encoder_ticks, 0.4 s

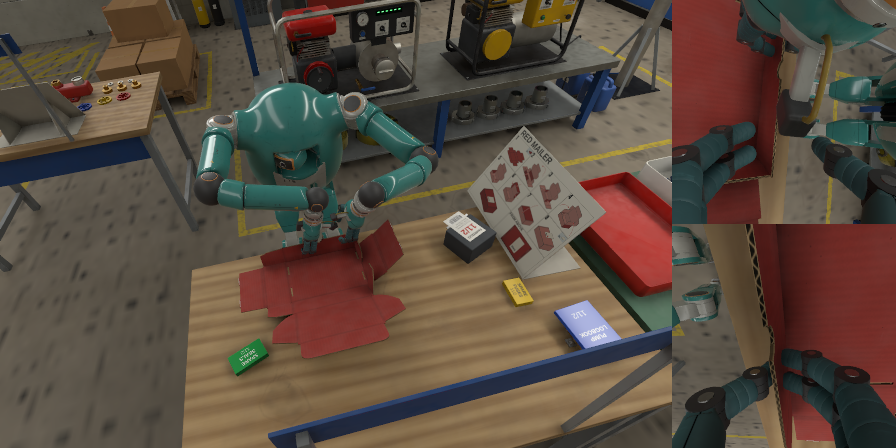R joints 116 35 -87 93 98 -93 83, 447 -33 856, -8 -25 -97, 100 -2 -8, 0, tips 0 -10 144, 12 4 145, -12 4 145. L joints 88 52 -46 94 -71 100 -110, 450 92 919, -36 -33 -87, -92 -5 40, 50, tips 0 34 146, 12 -33 147, -12 -33 146. Torso joints 407. Base. Camera 1245 -23 1812, -67 8 -73, 20 98 -8
3364,2446,1060,3111,3165,988,2989,0,0,-10,144,12,4,145,-12,4,145,3047,2642,1523,3123,1237,3181,797,50,0,34,146,12,-33,147,-12,-33,146,407,0,0,2048

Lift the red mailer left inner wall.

3356,2444,1054,3108,3157,997,2988,0,0,12,132,12,-11,137,-12,-10,138,3008,2588,1470,3070,1166,3117,741,50,0,34,146,12,-33,147,-12,-32,146,406,0,0,2048
